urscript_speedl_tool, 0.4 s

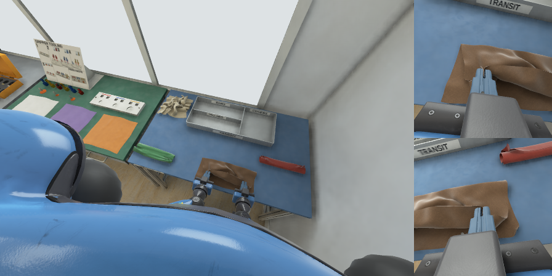R 196 845 213, 24 56 79, 96 0 -29, 3. L 3 845 270, 24 57 79, 96 0 -29, 3. Base. Camera 896, 0 86 51, 100 0 0

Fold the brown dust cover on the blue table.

speedl(in_tool([-0.041, 0.000, -0.023, 0.00, 0.00, 0.00]), a=5) # right
rq_move(253) # right
speedl(in_tool([-0.042, -0.003, -0.022, 0.00, 0.00, 0.00]), a=5) # left
rq_move(255) # left
set_base([0.000, 0.000, 0.000])
